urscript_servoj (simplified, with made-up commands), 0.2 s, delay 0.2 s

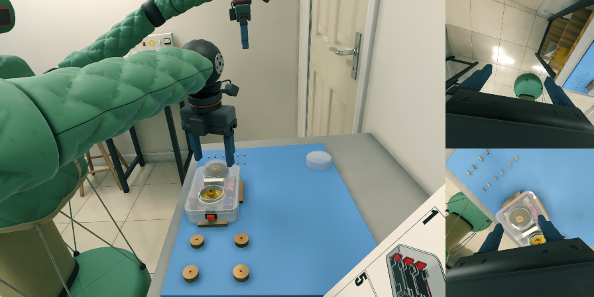R joints 112 47 -102 118 -75 87 4, 662 -164 92, -1 0 -100, 90 -43 -1, 73. L joints 127 52 -109 97 113 -98 43, 762 339 259, 0 0 -100, 0 -100 0, 110. Torso joints 452. Base. Camera 737 -693 402, -9 87 -48, 99 4 -11
right: servoj([1.9605, 0.8287, -1.7873, 2.0571, -1.3069, 1.5108, 0.0645])
right: rq_move(86)
left: servoj([2.2106, 0.9076, -1.8961, 1.6878, 1.9678, -1.7108, 0.7446])
left: rq_move(0)
set_torso([0.452])
set_base([0.000, 0.000, 0.0000])

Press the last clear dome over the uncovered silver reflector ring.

right: servoj([1.9362, 0.7339, -1.7953, 1.8846, -1.3143, 1.5112, -0.0932])
left: servoj([2.2103, 0.9067, -1.8962, 1.6860, 1.9680, -1.7112, 0.7438])
set_base([0.000, 0.000, 0.0004])
